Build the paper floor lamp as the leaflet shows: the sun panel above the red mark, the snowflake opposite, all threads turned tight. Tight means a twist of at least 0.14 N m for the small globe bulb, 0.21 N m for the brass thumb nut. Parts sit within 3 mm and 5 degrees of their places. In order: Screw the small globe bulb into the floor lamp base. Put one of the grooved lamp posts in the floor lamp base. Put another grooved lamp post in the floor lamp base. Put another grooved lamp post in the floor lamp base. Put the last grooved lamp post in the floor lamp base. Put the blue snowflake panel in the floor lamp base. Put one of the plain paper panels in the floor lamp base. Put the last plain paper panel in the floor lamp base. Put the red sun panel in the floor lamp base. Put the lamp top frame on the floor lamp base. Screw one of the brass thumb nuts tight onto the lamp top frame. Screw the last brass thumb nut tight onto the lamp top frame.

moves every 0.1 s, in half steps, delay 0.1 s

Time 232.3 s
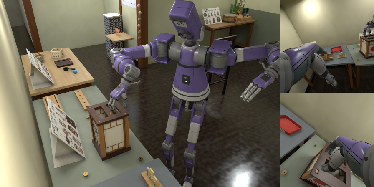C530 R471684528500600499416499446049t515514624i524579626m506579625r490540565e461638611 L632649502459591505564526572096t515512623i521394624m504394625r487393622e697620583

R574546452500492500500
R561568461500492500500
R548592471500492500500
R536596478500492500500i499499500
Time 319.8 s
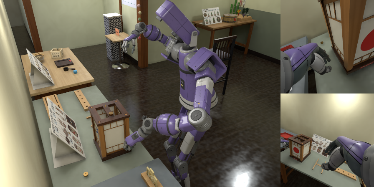C530 R477649665496591458417474451038t515520624i523573626m506573625r490540566e560649714 L479749514488596525590500543012t516465623i523438625m506438624r490460565e568671481

L467568510t500493498i500504499m500504499r500500499
L479562512t500501501i501500501m500501501r500500501
L487548511t500497500i500501500m500501500r500500501
L493536508t502485495i499508498m500508497r500500499
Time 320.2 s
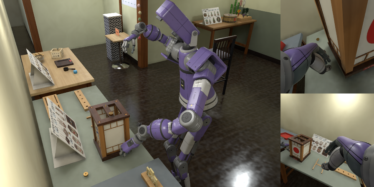C530 R477649665496591458417474451038t515520624i523573626m506573625r490540566e560649714 L474762517489596524590500544012t515465624i524438625m506439625r490460566e561678489

L496524506t500499500i500502500m500502500r500499500
Lt501490496i499506498m500506498r500500498
Lt499511503i501496501m500495502r500500501
hold
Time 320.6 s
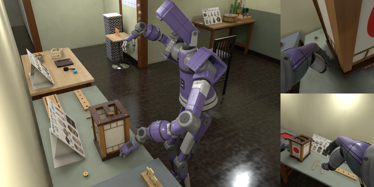C530 R477649665496591458417474451038t515520624i523573626m506573625r490540566e560649714 L473765518488596524590500544000t516457621i523444624m506444623r490460565e560680491

hold
L496502506i500498501
L493504513
L492504515501500502500
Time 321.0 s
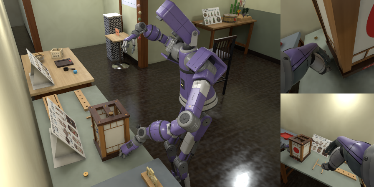C530 R477649665496591458417474451038t515520624i523573626m506573625r490540566e560649714 L473766519488596524590500544012t515467624i524439625m506439625r490460566e560681491

L491502513
L490502516
L489500519500498500500
L488500521
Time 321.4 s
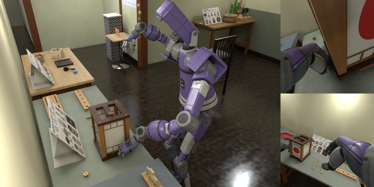C530 R477649665496591458417474451038t515520624i523573626m506573625r490540566e560649714 L471766521488596524589500545012t515467624i523441625m506439625r490460566e558683493

L487500529503498501500e483504511
L487500536503498501500i502497501e482504513
L486498534e486508516
L485498532503498501500i503495501e488508517
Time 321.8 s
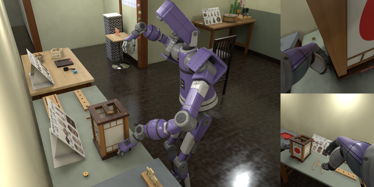C530 R477649665496591458417474451038t515520624i523573626m506573625r490540566e560649714 L469766524487596523588500547011t515467624i522443624m506439625r490460566e556683495

L484498530503498501500
L486498529i503494502
L485496528501498502500
L489496523i502493502
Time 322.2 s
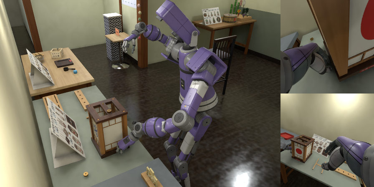C530 R477649665496591458417474451038t515520624i523573626m506573625r490540566e560649714 L467766529487596524587500549011t515467624i524442624m506439625r490460566e554685498

L492494515i502493502
L499490503503500501500i502493502
L503488492i502493502
L503492492
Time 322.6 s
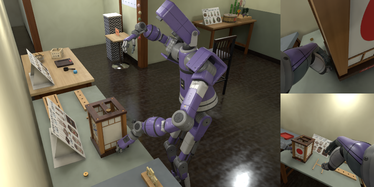C530 R477649665496591458417474451038t515520624i523573626m506573625r490540566e560649714 L467765530486596524587500550013t515467624i525438626m506439625r490460566e554685499

hold
Li499503499
Li498505499
hold
hold
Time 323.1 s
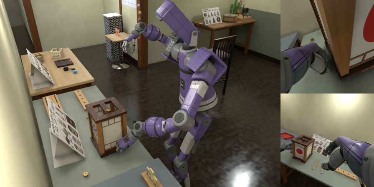C530 R477649665496591458417474451038t515520624i523573626m506573625r490540566e560649714 L467765529486596525587500550014t516467624i525437626m506439625r490460566e555684497

L508492480495502498500t499502500i500499499m500498500
L515482459491506496500t499504501i500496500m500496501
L516478447491506496500m500496500
L514480451491506496500t500503500i500496500
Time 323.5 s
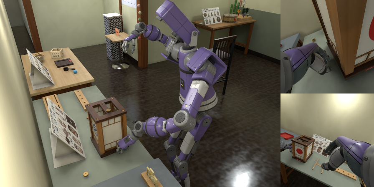C530 R477649665496591458417474451038t515520624i523573626m506573625r490540566e560649714 L469763524488597521588500548015t515469624i524438625m506438625r490460566e556682494

L506478450490508494500t500504500i500496500m500496500
L499478453490508494500t500502500i500499500m500499500e493466477
L491476455491506496500t500505500i500495500m500495500
L486478458491506496500t500502500i500498500m500498500
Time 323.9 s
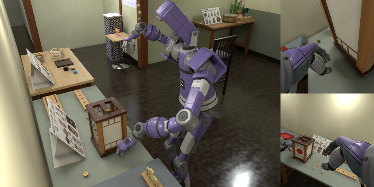C530 R477649665496591458417474451038t515520624i523573626m506573625r490540566e560649714 L470757512493599514590501543024t515473625i524434625m506434625r490460566e557674488

L478478460488508495500t500506500i500494500m500494500
L471478463488508495500t500502500i500498500m500498500
L464478464488506495500t500506500i500494500m500494500
L459478467488506495500t501502500i500499500m500499500
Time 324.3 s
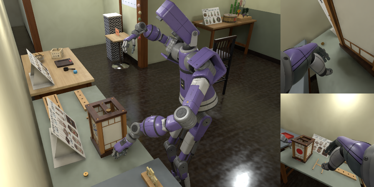C530 R477649665496591458417474451038t515520624i523573626m506573625r490540566e560649714 L466753505496600508592500538033t514477625i524429625m506429625r490460566e553671487

L455478473491506496500t501506500i500494500m500494500
L457482477492506497500i500496500m500496500
L473488487495504498500t500504500
L491496496
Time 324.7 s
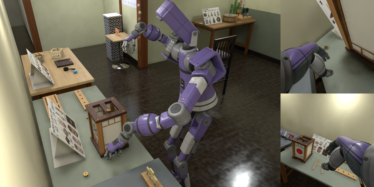C530 R477649665496591458417474451038t515520624i523573626m506573625r490540566e560649714 L457749498500600500594500534043t515482625i524424625m506424625r490460566e546667490

hold
hold
hold
hold
L504500498 B500500499
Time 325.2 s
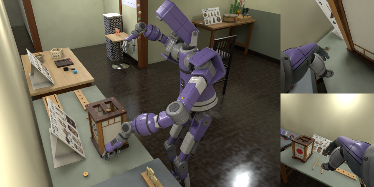C530 R477649665496591458417474451038t515520624i523573626m506573625r490540566e560649714 L456749498500600500594500534046t515484625i524423625m506423625r490460566e545667491

L504500496500498500500 B500501497
L505500493 B501501495
L507500492500498500500e504492494 B501501494
L509500491500498500500 B501501493
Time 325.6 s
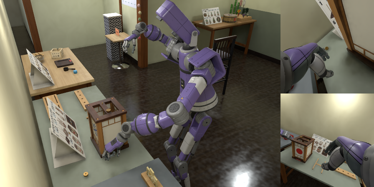C530 R478649666496591458416474452038t515520624i523573626m506573625r490540566e561649714 L456749497500600499594500534046t515484625i524423625m506423625r490460566e544667490

L511500490500496500500 B500502492
L514500488500496500500 B500502491
L516500488500496500500 B501502490
L517500485500496500500 B501502489
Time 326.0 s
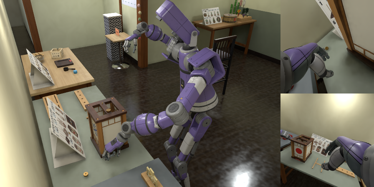C530 R480649668495591458415474454038t515520624i523573626m506573625r490540566e564649713 L456748497500600499594500534046t515484625i524423625m506423625r490460566e544666488

L517502485500494500500 B501502488
L520500481500494500500 B501503486
L521500483500494500500 B502503485
L522500480500494500500 B502503484
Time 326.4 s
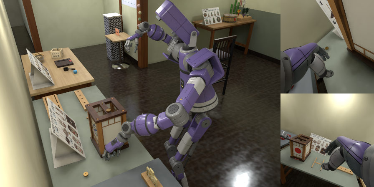C530 R483649671493591459413474458038t515520624i523573626m506573625r490540566e569649713 L456748497500600499594500534046t515484625i524423625m506423625r490460566e543666485

L523500479500494500500 B501503484
L525500479500494500500 B501503482
L529500477500492500500 B502504481
L528500475500492500500 B502504481
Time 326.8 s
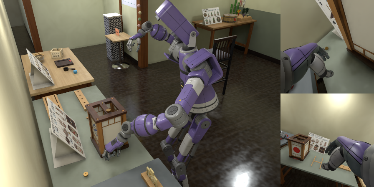C530 R487649674491591459411474462038t515520624i523573626m506573625r490540566e575649711 L456748497500600499594500534046t515484625i524423625m506423625r490460566e542666482

L527502473500492500500 B502504480
L529500472500492500500 B502504479
L531498473500490500500 B502504478
L531500473500490500500e521488483 B502504478
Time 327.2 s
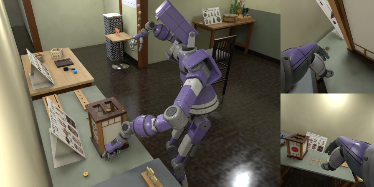C530 R491649677489591460409474467038t515520624i523573626m506573625r490540566e580649710 L456748497500600499594501534046t515484625i524423625m506423625r490460566e541665479

L531502473499492498500e521488483 B502504478
L531500473500492500500e524490481 B502504477
L535502471502490499500e528494479 B502505476
L536500469500490500500 B502505475
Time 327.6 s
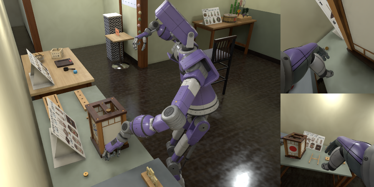C530 R497649681486591461407474474038t515520624i523573626m506573625r490540566e590649707 L456749497500600500594500534046t515484625i524423625m506423625r490460566e537663475

L534500470500490500500 B502505476
L534500470500490500500 B502504476
L534500470499490498500 B502505475
L536500469499490498500 B503505475
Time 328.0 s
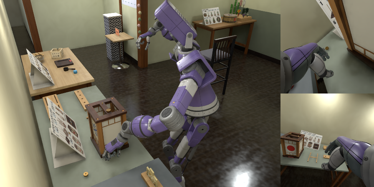C530 R504649685483591462405474481038t515520624i523573626m506573625r490540566e598649703 L456748497500600499594500534046t515484625i524423625m506423625r490460566e534661471

L538500468500490500500 B503505475
L536502469500490500500 B502505475
L535500471502490499500 B502505474
L536500469500490500500 B502504475
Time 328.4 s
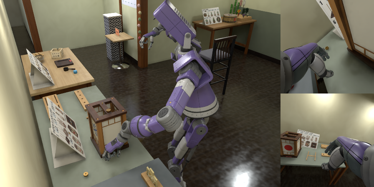C530 R510649687480591463404474488038t515520624i523573626m506573625r490540566e604649700 L456749497500600499594500534046t515484625i524423625m506423625r490460566e531659469

L536500469500490500500 B502504476
L535500471500490500500 B502505475
L534500470500490500500 B502505475
R499500498 L534502470500490500500 B502505476
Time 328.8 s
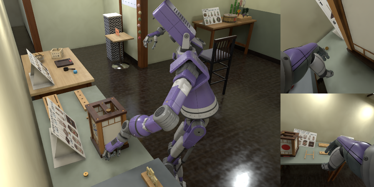C530 R517649690477591465404474495038t515520624i523573626m506573625r490540566e612649696 L456748498500600499594501534046t515484625i524423625m506423625r490460566e527657466

L532500471500490500500 B503504477
L531500473499492498500 B503504477
L531500473499492498500 B502504478
L531500473500492500500 B501505478
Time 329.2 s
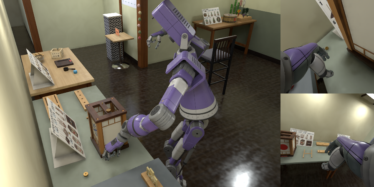C530 R524649692475591466403474502038t515520624i523573626m506573625r490540566e620649690 L456749498500600499594500534046t515484625i524423625m506423625r490460566e521653465

L530500471500492500500 B502504478
L530500474500492500500 B502504479
L527500478500492500500 B502504481
L527500478502492499500 B502504481
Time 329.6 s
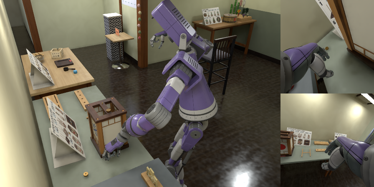C530 R530649693473591468404474508038t515520624i523573626m506573625r490540566e626649685 L456748498500600499594500534046t515484625i524423625m506423625r490460566e517650464

L526500476500492500500 B502503481
L525502479500492500500 B501503483
L522500482500494500500 B501503484
L522500480499494498500 B501503485
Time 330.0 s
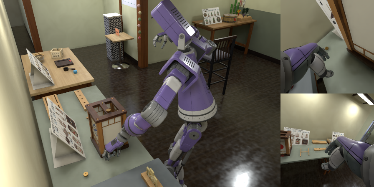C530 R535649694471591469404474513038t515520624i523573626m506573625r490540566e629649682 L456749498500600500594500534046t515484625i524423625m506423625r490460566e513648464

L520500481499494498500 B501503486
L519502484500494500500 B501503487
L517500485 B501502488
L515500486500496500500 B501502488
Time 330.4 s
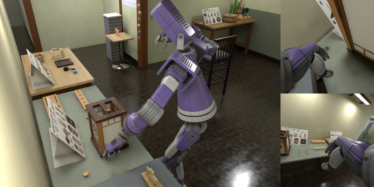C530 R539649694470591471405474517038t515520624i523573626m506573625r490540566e633649678 L456749497500600499594500534046t515484625i524423625m506423625r490460566e510646464

L514500488500496500500 B501502490
L513500489500496500500 B501502491
L511500490 B501501493
L507500492500498500500 B501501494
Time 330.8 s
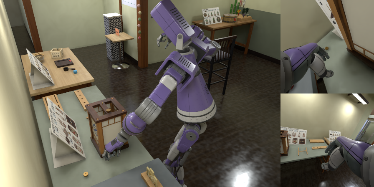C530 R542649695469591472406474520038t515520624i523573626m506573625r490540566e636649675 L456749498500600499594500534046t515484625i524423625m506423625r490460566e506644464

L506500495 B500501495
L504500496500498500500 B500501496
L504500496 B500501497
hold
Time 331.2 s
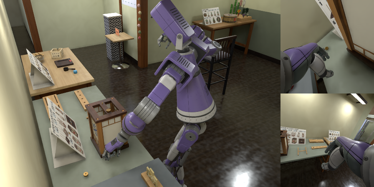C530 R543649695469591472406474521038t515520624i523573626m506573625r490540566e637649674 L456748497500600499594500534046t515484625i524423625m506423625r490460566e505644464

hold
hold
hold
L479504493500502500500
L455510482
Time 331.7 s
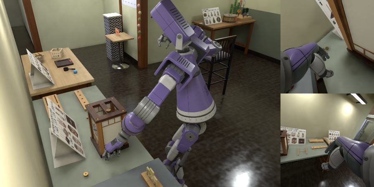C530 R543649695469591472406474521038t515520624i523573626m506573625r490540566e637649673 L456749497500600499594500533046t515484625i524423625m506423625r490460566e505643464

L433514473500504500500
L421516468500506500500
L412516468500506500500
L409516465500506500500
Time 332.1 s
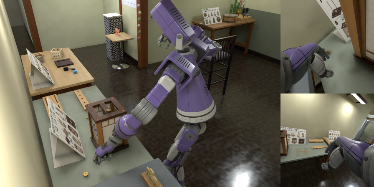C530 R543649695469591472406474521038t515520624i523573626m506573625r490540566e637649673 L438752491500600499596500530046t515484625i524423625m506423625r490460566e501648467

L412516466501506502500
L415516469501504502500
L431514474500504500500
L445510478
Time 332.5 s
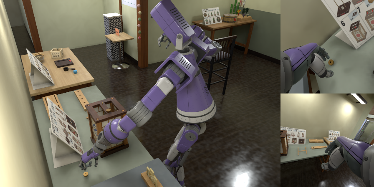C530 R543649695469591472406474521038t515520624i523573626m506573625r490540566e637649673 L421756484501600500597499526046t515484625i524423625m506423625r490460566e495655474

L470504488
hold
L499500498
hold
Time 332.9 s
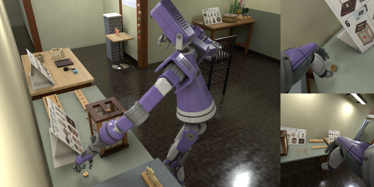C530 R543649695469591472406474521038t515520624i523573626m506573625r490540566e637649673 L417756483501600500597499526046t515484625i524423625m506423625r490460566e493657476

hold
hold
L500514500t500499500i500501500m500502500
L500528500501502502500t500497500i500503500m500503500
L500536500t500495500i500502500m500502500
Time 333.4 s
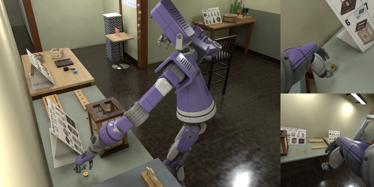C530 R543649695469591472406474521038t515520624i523573626m506573625r490540566e637649673 L417758483500600500597500526045t515483625i524423625m506423625r490460566e493658476

L501538497t500491498i500504499m500503499r500500498
L500536500t500499500i500501500m500501500r500501500
L500532500t500496500i500503500m500503500r500500499
L500518500t500501501i500501501m500501501r500500501
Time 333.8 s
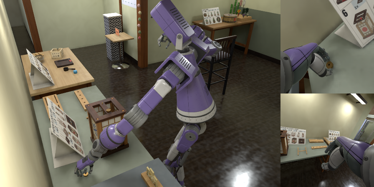C530 R543649695469591472406474521038t515520624i523573626m506573625r490540566e637649673 L417767483500600501597500525037t515478624i524426625m506426625r490460565e492665481

L500506500t500497500i500505500m500505500
L499500498t500496500i500505500m500505500
Li500506500m500505500
Lt500496500i500505500m500505500
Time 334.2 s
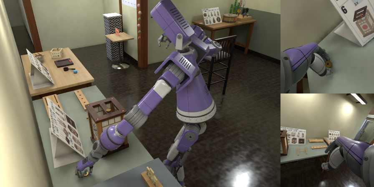C530 R543649695469591472406474521038t515520624i523573626m506573625r490540566e637649673 L417768482500600500597500525029t515475624i524431625m506431625r490460566e492666482

Lt500496500i500505500m500505500
Lt500496500i500506500m500505500
Lt500501500i500501500m500505500
L500496500m500503500
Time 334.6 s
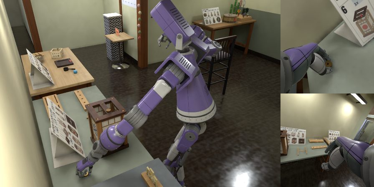C530 R543649695469591472406474521038t515520624i523573626m506573625r490540566e637649673 L417768482500600500597500525022t515472625i524435626m506436626r490460566e492666482

L500494500t500493499i499504499m500502499
L500486500t501486497i499507498m500503498r500500497
L500480500t501489498i499505499m500501499
L500474500t501490497i499506498m500503498r500500497e500476487
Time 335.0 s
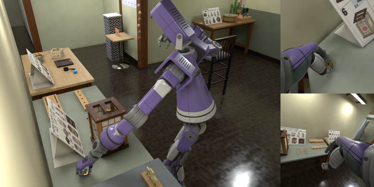C530 R543649695469591472406474521038t515520624i523573626m506573625r490540566e637649673 L417766482500600500597500525020t515471625i524436626m506438625r490460564e492665481

L501472502t501490497i499507498r500500497e499472485
L500468500
L500470500t501489497r500500497
L500480500r500499497
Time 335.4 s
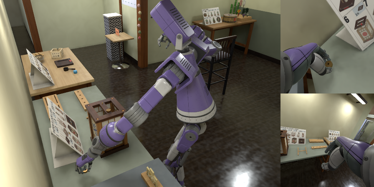C530 R543649695469591472406474521038t515520624i523573626m506573625r490540566e637649673 L417760483500600500597500525019t515471624i524436626m506438625r490460561e493660477

Lt502489497m500504499
L500500500r500499497
Lt502488497i499508498
L501496502r500499498
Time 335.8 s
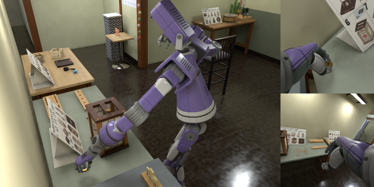C530 R543649695469591472406474521038t515520624i523573626m506573625r490540566e637649673 L417758482500600500597500525019t515471624i524436626m506438625r490458557e493658476

L506476504
L513450507r500499499
L521424510500498500500t502487496
L525406514t502486496i498509497m500505498
